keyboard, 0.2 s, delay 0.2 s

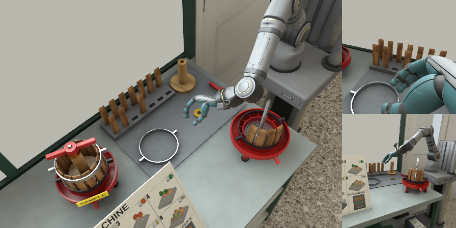R 18 825 589, -51 77 -39, -62 -1 78, 27, tips 13 20 105, 20 59 106, 6 59 106. Base. Camera 1024, -5 80 59, 100 6 0

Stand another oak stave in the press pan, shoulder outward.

> a53 f6 w22 k1 q1 j1
